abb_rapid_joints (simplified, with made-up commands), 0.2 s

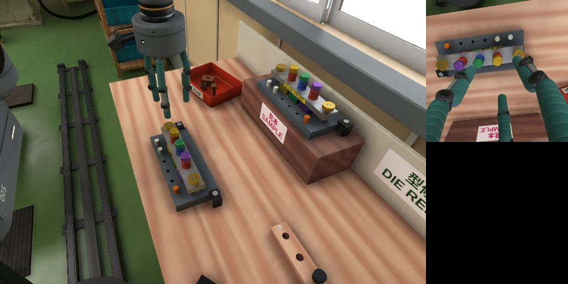R joints -55 41 24 123 -9 37 -32, 447 201 196, 0 0 -100, -58 81 0, 70. Torso joints 866. Base. Camera 337 -321 580, 28 65 -70, 92 -39 1
MoveAbsJ [-55.1,41.5,24.4,123.4,-9.3,37.0,-31.6], v10, fine, tool0;
g_MoveTo 69.7;
Set_torso [865.7];
Set_base [0.0,0.0,0.0];

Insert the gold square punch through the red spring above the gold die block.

Stop;
